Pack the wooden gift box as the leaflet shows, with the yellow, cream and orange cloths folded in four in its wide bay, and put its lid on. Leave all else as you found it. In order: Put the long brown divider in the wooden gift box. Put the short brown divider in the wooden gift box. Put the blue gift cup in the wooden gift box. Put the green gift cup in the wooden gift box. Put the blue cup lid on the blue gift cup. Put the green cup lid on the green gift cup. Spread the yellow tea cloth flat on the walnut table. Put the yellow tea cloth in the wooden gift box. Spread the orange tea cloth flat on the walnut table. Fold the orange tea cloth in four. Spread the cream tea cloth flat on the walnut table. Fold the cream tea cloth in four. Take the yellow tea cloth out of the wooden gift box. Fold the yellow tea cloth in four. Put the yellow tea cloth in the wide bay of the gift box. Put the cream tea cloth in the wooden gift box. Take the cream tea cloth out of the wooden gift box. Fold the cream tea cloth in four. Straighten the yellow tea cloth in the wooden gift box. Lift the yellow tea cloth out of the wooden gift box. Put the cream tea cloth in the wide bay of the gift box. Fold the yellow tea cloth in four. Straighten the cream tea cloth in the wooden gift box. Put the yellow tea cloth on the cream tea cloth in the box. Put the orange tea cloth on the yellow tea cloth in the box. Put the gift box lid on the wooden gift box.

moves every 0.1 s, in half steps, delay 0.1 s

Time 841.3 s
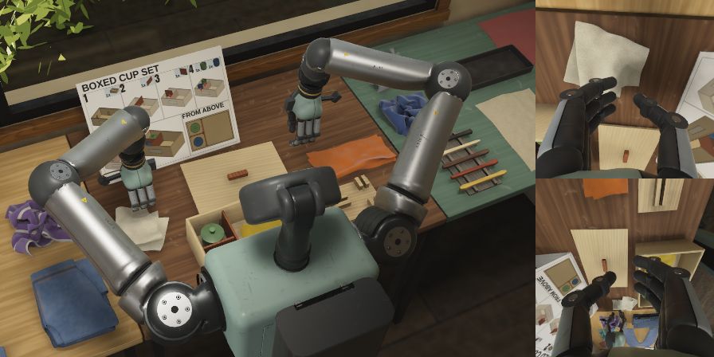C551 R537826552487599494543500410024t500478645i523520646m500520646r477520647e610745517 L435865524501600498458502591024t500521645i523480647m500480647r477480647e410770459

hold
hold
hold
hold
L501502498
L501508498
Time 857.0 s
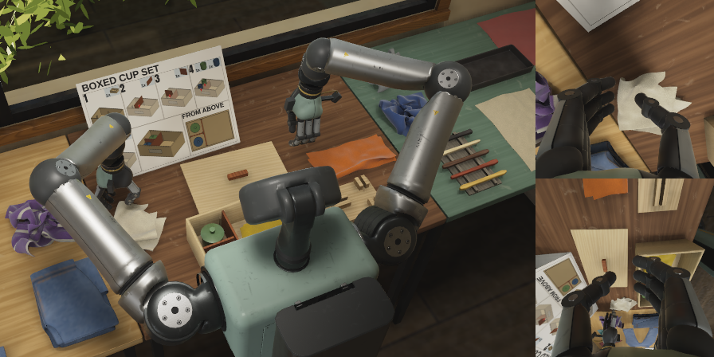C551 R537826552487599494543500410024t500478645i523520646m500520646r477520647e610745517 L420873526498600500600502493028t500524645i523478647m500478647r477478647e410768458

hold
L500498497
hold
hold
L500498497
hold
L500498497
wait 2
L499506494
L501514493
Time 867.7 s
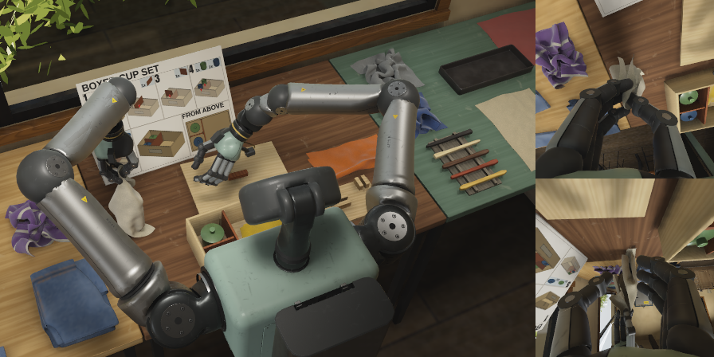C551 R475851537437571469544500410034t500473645i523525646m500525646r477525647e592778537 L426830516500600500600500507000t500510645i523502645m500493648r477503645e413744443

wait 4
L500496497500498500500
L500494497500496500500
L501490498501494498500
L501488498501492498500
L500486497500492500500
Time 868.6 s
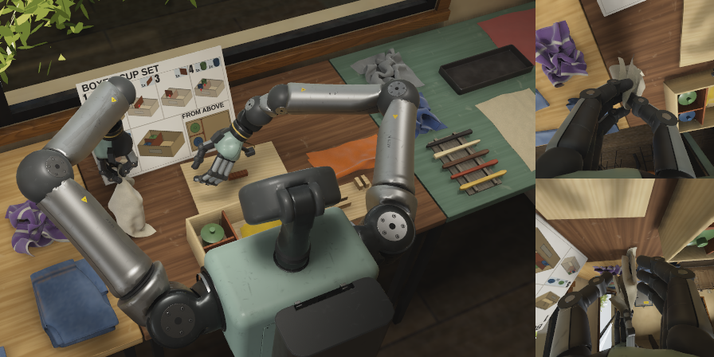C551 R475851538437571469544500410034t500473645i523525646m500525646r477525647e592778537 L426829516500600500599500510000t500510645i523502645m500493648r477503645e413744442

L498484496500490500500
L498482496500488500500
L498482496500490500500e513488503
L500484497500490500500e517482501
L501482496500490500500e514484501
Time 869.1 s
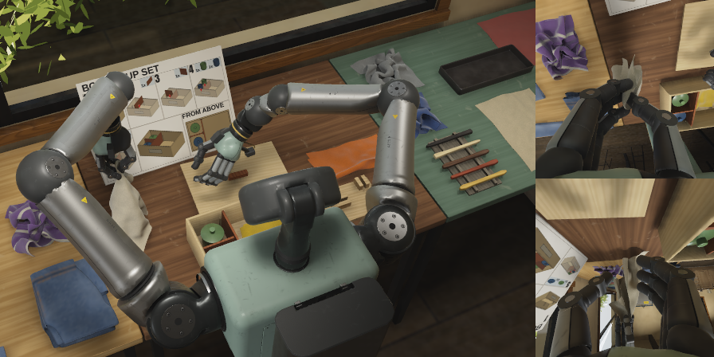C551 R475851537437571469544500410034t500473645i523525646m500525646r477525647e592778537 L425825516500600500598500520000t500510645i523502645m500493648r477503645e415741441

L500482497500490500500
L500484497500486500500
L500492497500478500500
L500496497500468500500
L500498497500454500500e505500507
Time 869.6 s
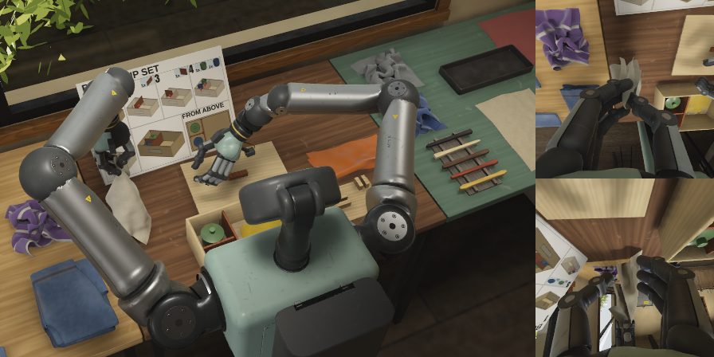C551 R475851537437571469544500410034t500473645i523525646m500525646r477525647e592778537 L425822516500600500593500536000t500510645i523502645m500493648r477503645e416740441

L501498498500440500500e509496505
L502498497500432500500
L502498497500430500500
L500500497498430499500e505498507
L498500499498430499500
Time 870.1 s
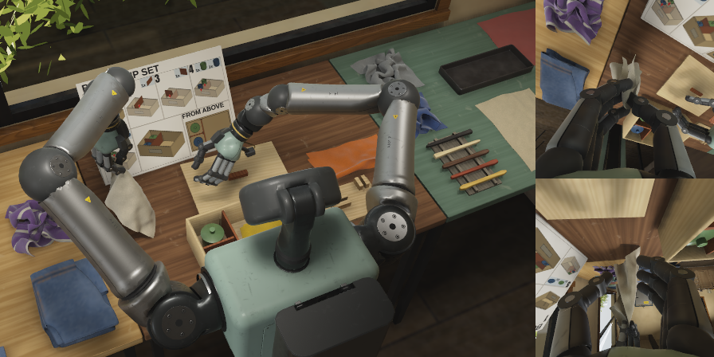C551 R475851537437571469544500410034t500473645i523525646m500525646r477525647e592778537 L425822516500600500558500582000t500510645i523502645m500492648r477503645e416739441

L501496498500432500500e501502506
L501498498500432500500e504498501
L501498498500432500500
L502498497500432500500
L501500498501432498500e500502503
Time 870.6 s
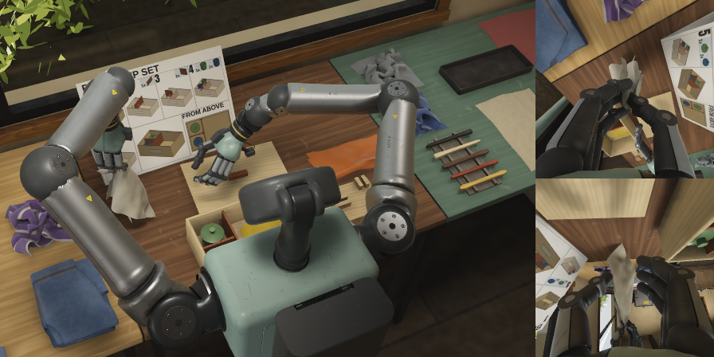C551 R475851537437571469544500410034t500473645i523525646m500525646r477525647e592778537 L425822516500600500496500600000t500509645i523502645m500492648r477503645e416740441

L500500497501432498500e509494502
L501498496500434500500
L502498497500432500500e502502507
L501498498498432499500e505496507
L501498498498432499500
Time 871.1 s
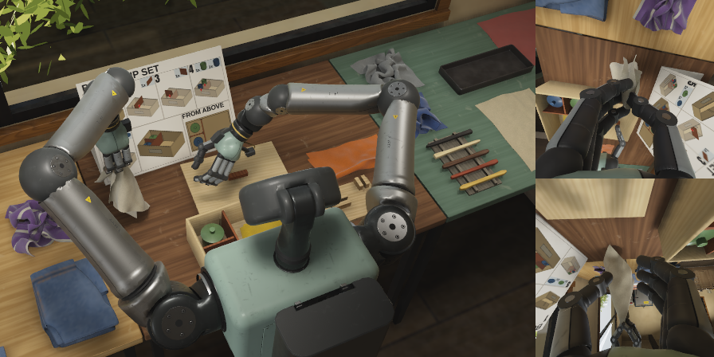C551 R475851537437571469544500410034t500473645i523525646m500525646r477525647e592777537 L425822516500600500436500577000t500509645i523502645m500492648r477503645e417739441

L500500497500430500500e497508508
L500500497500430500500e503500502
L501496498501432498500
L501496498501432498500e501504506
L501500498500432500500e509496505
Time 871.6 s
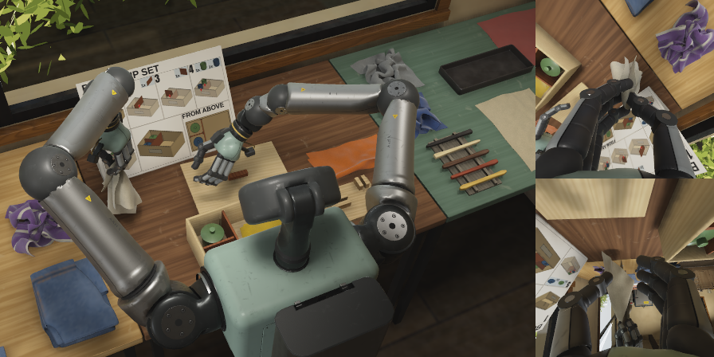C551 R475851537437571469544500410034t500473645i523525646m500525646r477525647e592778537 L425822516500600500402500521000t500509645i523502645m500492648r477503645e416740441

L501498498500434500500
L502498497500434500500
L500500497498432499500e502502504
L500498497500430497500e508494503
L501496498500430500500
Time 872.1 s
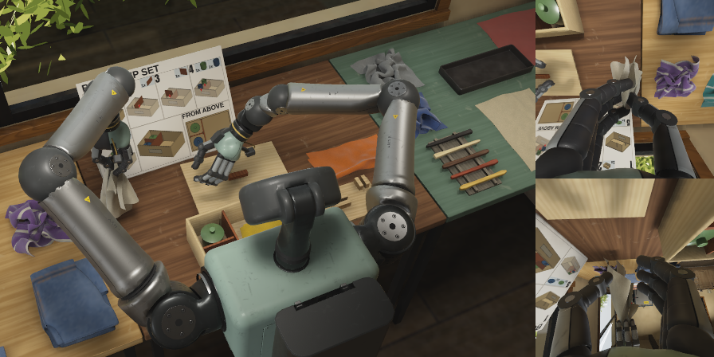C551 R475851538437571469544500410034t500473645i523525646m500525646r477525647e592778537 L424822516500600500409500458000t500509645i523502645m500492648r477503645e416739441

L502498497500432500500e501502506
L501500498500432500500e505498504
L500498497500438500500
L500498497500444500500
L501500498501452498500e501504506
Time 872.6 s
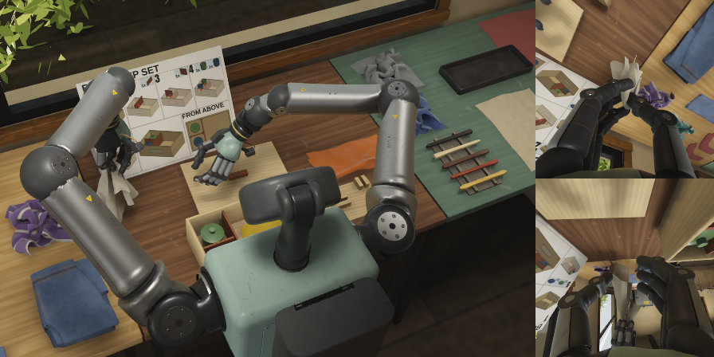C551 R475851537437571469544500410034t500473645i523525646m500525646r477525647e592778537 L424822516500600500451500413000t500509645i523502645m500492648r477503645e416740441

L501500498501458498500e510492500
L502498497500464500500
L502496497500472500500
L500498497500478500500
L500500497500484500500
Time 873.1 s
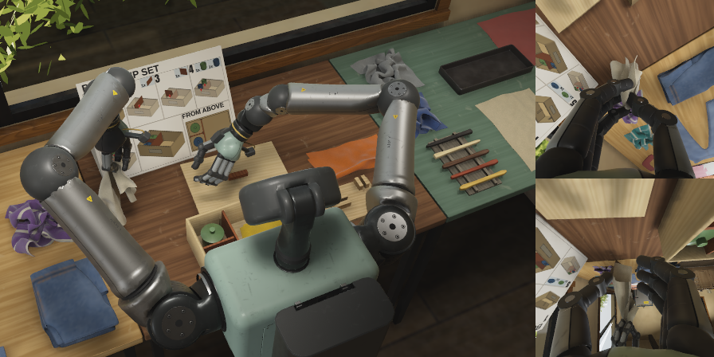C551 R475851537437571469544500410034t500473645i523525646m500525646r477525647e592778537 L425821516500600500484500401000t500509645i523502645m500492648r477503645e416739441

hold
hold
L501498498500500500500
hold
hold
hold
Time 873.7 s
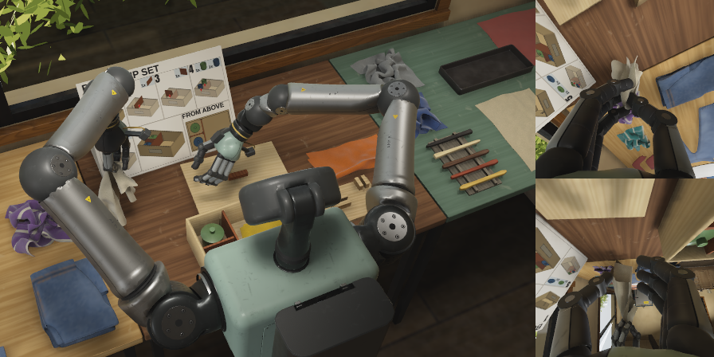C551 R475851537437571469544500410034t500473645i523525646m500525646r477525647e592778537 L425822516500600500490500401000t500509645i523502645m500492648r477503645e416740441

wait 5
R495498496498500503500t500502500i500499500m500499500r500498500
R491498493497500508500t500501500i500500501m500501500r500499500
R487498490495500509500t500504499i500498500m500499500r500498499
R484496485496500512500t500501500i500499500r500499500
R478494483493500515500m500500501
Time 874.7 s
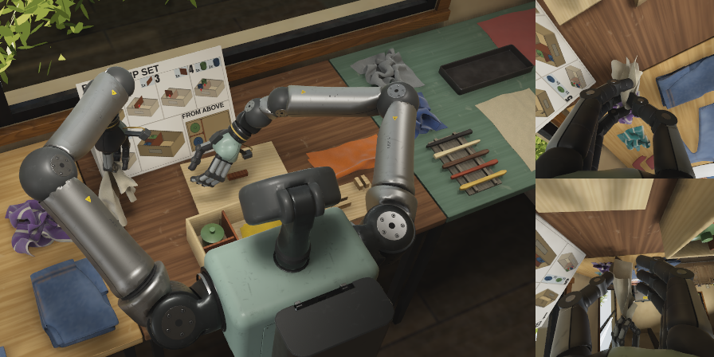C551 R472851536432566467544500410031t500475644i523524647m500525646r477523646e593781537 L425822516500600500490500401000t500509645i523502645m500492648r477503645e416740441

R474494482491500518500t500503499i500498499m500499500r500498500
R470496479490500520500t500501500i500499500r500499500
R472496478491500518500
R473494479492500519500t500503500i500498500m500498500r500498500
R470494479491500521500t500500501i500499500m500499500r500499500
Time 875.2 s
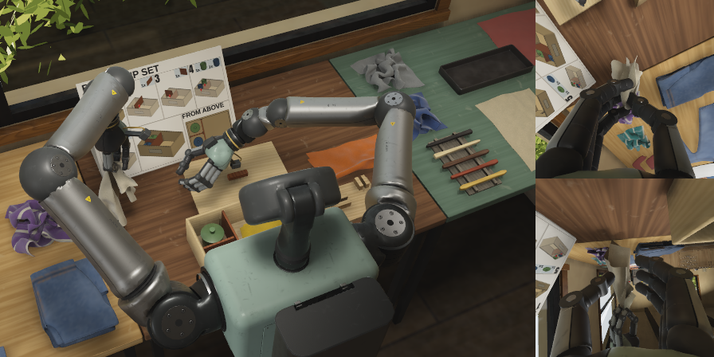C551 R464849530422550462544500410029t500477644i523523646m500524646r477522646e592791538 L425822516500600500490500401000t500509645i523502645m500492648r477503645e416740441

R470496479490500520500t500501500
R470496479491500518500t500499500m500499500
R469496478492500517500t500499500
R466498476493500515500e476530501
R460502473495500509500e462522503
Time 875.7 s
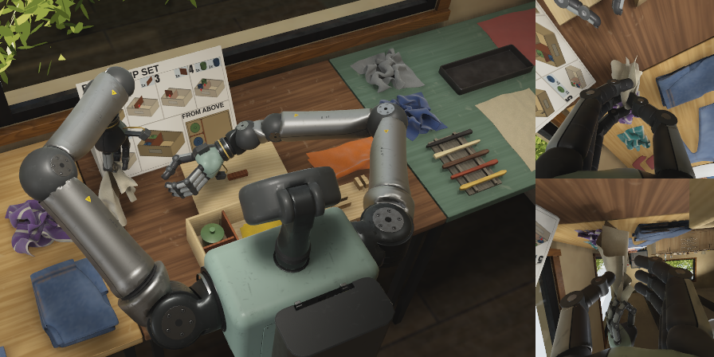C551 R455848525416534458544500410028t500477645i523522646m500522646r477521646e589800539 L425822516500600500490500401000t500509645i523502645m500492648r477503645e416740441

R454506474498502506500e458520502
R454508474
R459508478
R466504481500500500500
R474504482
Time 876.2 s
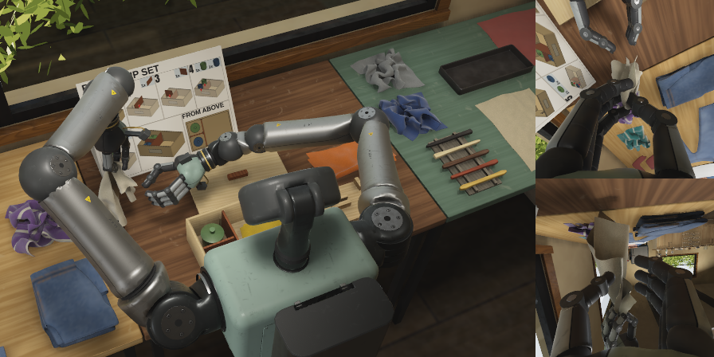C551 R443851519415531458544500410028t500477645i523522646m500522646r477521646e578804539 L424822516500600500490500401000t500509645i523502645m500492648r477503645e416740441

R480502487
R486500492
hold
hold
hold
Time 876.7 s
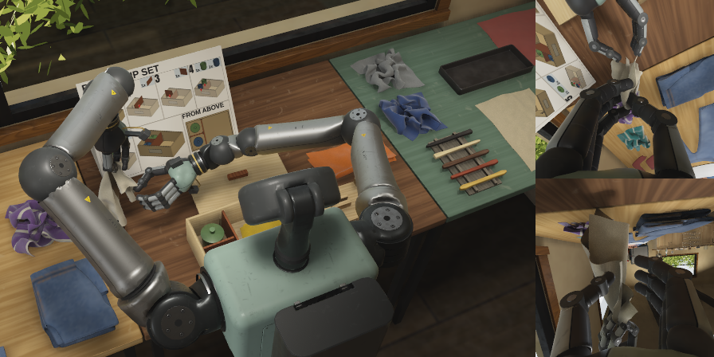C551 R439851517415531458544500410028t500477645i523522646m500522646r477521646e575805539 L424822516500600500490500401000t500509645i523502645m500492648r477503645e416740441

hold
R494500495
R486502492
R480502490
R479502488
R480502490
